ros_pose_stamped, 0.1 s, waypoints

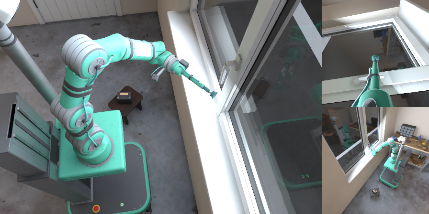R 578 38 1170, 63 -77 -1, 0 1 -100, 40. Camera 307 -402 1980, 7 46 -88, 99 -15 0
pose: {position: {x: 0.5783, y: 0.0383, z: 1.1701}, orientation: {x: -0.238, y: 0.668, z: -0.664, w: 0.237}}
gripper: {position: 0.0400}

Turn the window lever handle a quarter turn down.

finished: true
